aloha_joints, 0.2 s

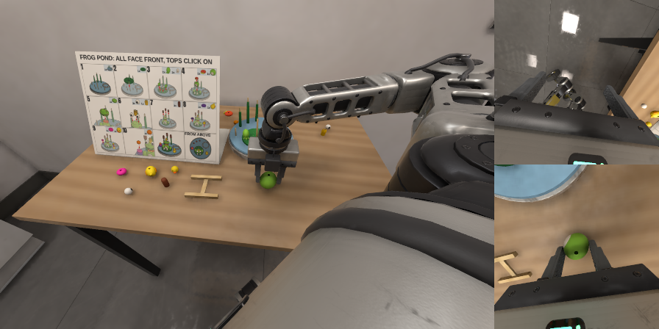R joints 81 81 -91 136 -98 84 -79, 297 -288 32, 1 0 -100, -71 -70 0, 46. L joints 101 71 -91 116 -83 97 -91, 380 310 133, 0 0 -100, 70 -71 0, 110. Torso joints 331. Base. Head -40 47. Camera 102 -51 404, 53 -44 -73, -64 -77 0
[1.762, 1.244, -1.594, 2.019, -1.449, 1.684, -1.581, 1.00, 1.419, 1.405, -1.594, 2.368, -1.719, 1.466, -1.381, 0.42, 0.331, 0.000, 0.000, 0.000, -0.690, 0.812]

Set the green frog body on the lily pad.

[1.762, 1.245, -1.594, 2.020, -1.449, 1.684, -1.582, 1.00, 1.440, 1.410, -1.571, 2.374, -1.684, 1.494, -1.382, 0.33, 0.331, 0.000, 0.000, 0.000, -0.689, 0.812]
